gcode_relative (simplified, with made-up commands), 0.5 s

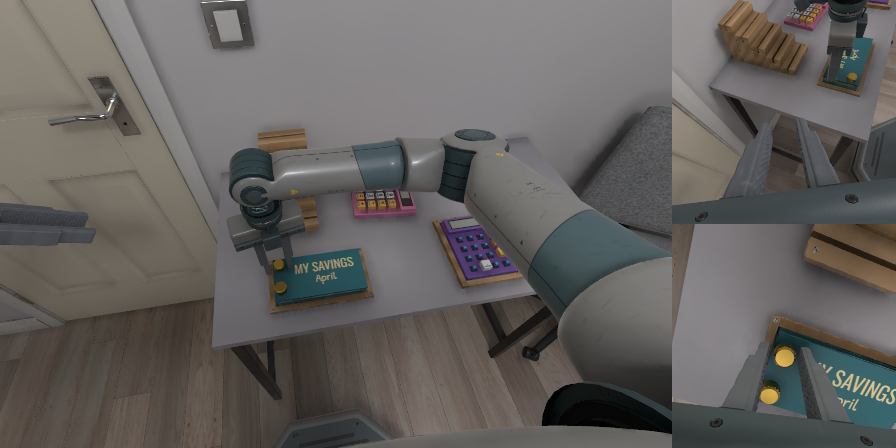R 500 49 47, 0 -1 -100, 20 -98 0, 36. L 501 333 244, 35 -61 -71, -87 -50 0, 30. Base. Head -10 53. Camera 128 -10 658, 60 -11 -80, -17 -98 0

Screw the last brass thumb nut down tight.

T1 G91 G1 X0.8 Y0.2 Z-0.1 A-0.2 B-0.2 C60.0 S35.7
